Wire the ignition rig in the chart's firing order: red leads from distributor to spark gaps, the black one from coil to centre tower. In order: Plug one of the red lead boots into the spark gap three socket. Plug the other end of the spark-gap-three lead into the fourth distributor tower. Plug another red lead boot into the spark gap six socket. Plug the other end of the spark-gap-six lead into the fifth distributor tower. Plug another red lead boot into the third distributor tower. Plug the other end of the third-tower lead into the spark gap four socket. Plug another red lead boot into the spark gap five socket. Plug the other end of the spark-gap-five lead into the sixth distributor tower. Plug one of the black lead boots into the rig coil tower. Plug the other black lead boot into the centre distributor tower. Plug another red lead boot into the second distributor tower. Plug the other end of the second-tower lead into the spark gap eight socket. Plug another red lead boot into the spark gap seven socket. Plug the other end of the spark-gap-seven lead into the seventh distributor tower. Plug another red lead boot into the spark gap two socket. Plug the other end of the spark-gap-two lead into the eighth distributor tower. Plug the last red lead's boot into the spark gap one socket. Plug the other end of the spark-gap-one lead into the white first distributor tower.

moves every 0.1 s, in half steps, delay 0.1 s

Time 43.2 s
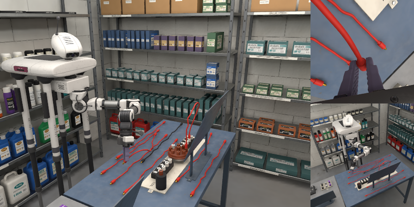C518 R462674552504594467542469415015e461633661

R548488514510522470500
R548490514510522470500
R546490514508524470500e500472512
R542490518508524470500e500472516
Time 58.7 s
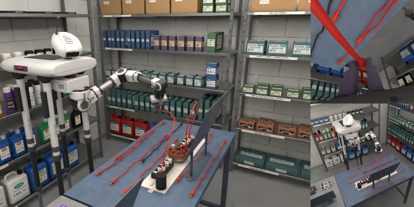C518 R499647679486593535408502460015e436594716

R498440450470484486500
R498458446470484484500
R496472442470486484500
R494484440470486484500
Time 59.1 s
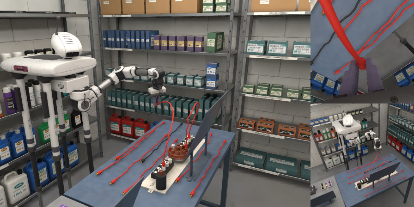C518 R499637668495599513414502450015e433592719

R494492438470486482500e500532526
R498500438470484482500
R500506436472484482500
R502512432472486480500
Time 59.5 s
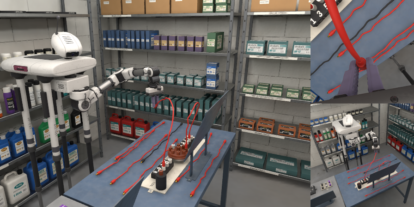C518 R498636656507600494419502441015e433597723

R506518430472484478500
R514526430474482478500e502522510
R518532428476482478500e506520504
R522540426476482478500e512522498
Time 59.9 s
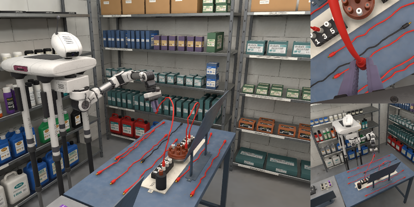C518 R501640641524594478428503431015e433602726

R526546426478482478500e518526492
R533552424478480476500e524524482
R537558422480478476500e530522472
R541560424482478476500
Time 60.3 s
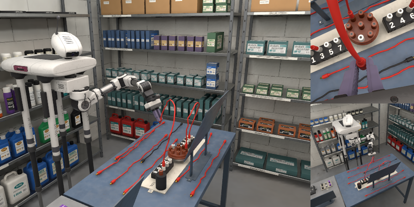C518 R507650625544584469439502421015e437607723

R545558424482480476500
R556556426484484480500
R568552432488486484500e546542436
R578544439e542536432
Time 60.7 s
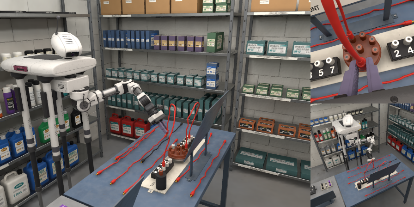C518 R518662609560573466451500413015e446614714

R584536447498496496500e538532428
R582530457e532528430
R572526464e524526440
R550528476e516520456
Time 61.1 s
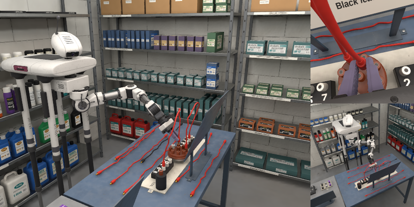C518 R535670598562570466453499412015e454621699

R532530486
R516518494
R506508500
R500502500500500498500
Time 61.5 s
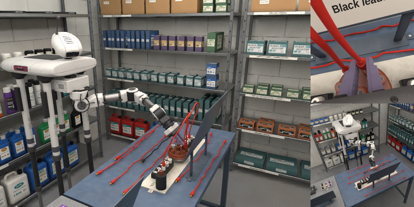C518 R541674595563570467453500412015e457625693

hold
hold
hold
hold
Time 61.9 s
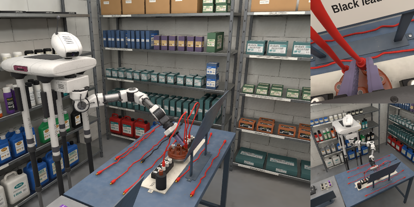C518 R541675595563570466453500412015e457625693

hold
R500508500
R498516498502500498500
R500518498
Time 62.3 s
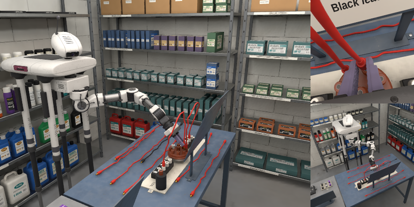C518 R540676595563570467453500412015e457626693

R500514500
R498510502
R496508502
R500506500
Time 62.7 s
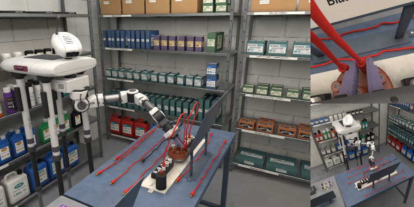C518 R540678595564569467453501412015e457628693

R504506500
R502508502
hold
R500508502
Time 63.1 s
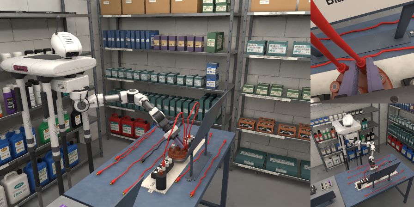C518 R540679595564569467453501412015e457628693

hold
hold
R502518502500500498500
R502528502
R502526502500498502500
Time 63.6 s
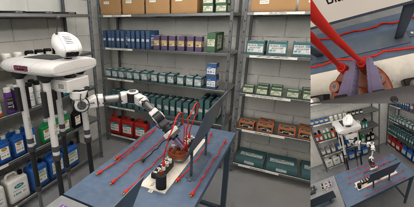C518 R540680595565568466453501412015e457630693

R502528502504498508500e504496486
R504528500508500512500
R504526500508500514500
R504518500508498514500
